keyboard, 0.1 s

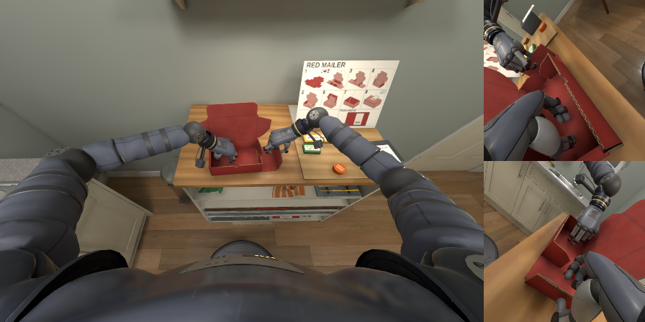R 142 577 416, -12 99 -1, -99 -12 -8, 22, tips 16 19 106, 18 67 108, 6 43 74, -10 40 66, -21 39 60. L -74 597 394, -12 98 17, -99 -11 -9, 24, tips 15 -26 125, 23 -64 123, 6 -68 125, -10 -40 66, -22 -39 60. Base. Head 0 57. Camera 1496, 0 84 54, 100 0 0

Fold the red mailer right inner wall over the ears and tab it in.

R> x2 index 0 -2 0 L> z18
